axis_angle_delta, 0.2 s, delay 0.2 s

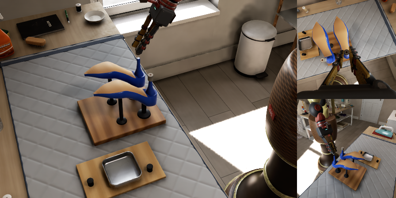R 661 -186 254, 49 8 -87, 15 -99 0, 18. Camera 666 835 988, -2 -71 -70, -100 3 1

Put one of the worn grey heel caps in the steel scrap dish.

position: -0.1 0.3 0.1; rotation: 0.11 -0.28 0.95 0.2; gripper: 0.0
